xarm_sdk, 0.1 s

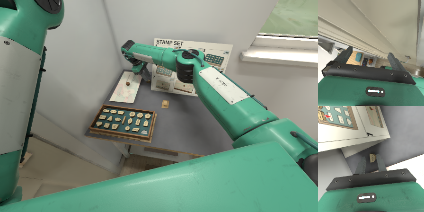R 758 -72 46, -5 -38 -92, -79 58 -20, 32. L 237 296 767, -39 76 -53, 68 -15 -72, 110. Base. Head -12 52. Camera 129 -16 537, 60 -13 -79, -21 -98 0
right.set_servo_cartesian([758.3, -71.9, 46.2, -167.8, -19.2, -130.3])
right.set_gripper_position(247)
left.set_servo_cartesian([237.5, 296.0, 767.1, -126.1, -27.1, 45.3])
left.set_gripper_position(850)
base.move(0.0, 0.0, 0.0)
head.move(-12.3, 52.0)

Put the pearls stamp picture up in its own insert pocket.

right.set_servo_cartesian([760.1, -70.6, 31.0, -167.8, -19.3, -130.2])
left.set_servo_cartesian([237.5, 295.9, 767.0, -126.2, -27.1, 45.3])
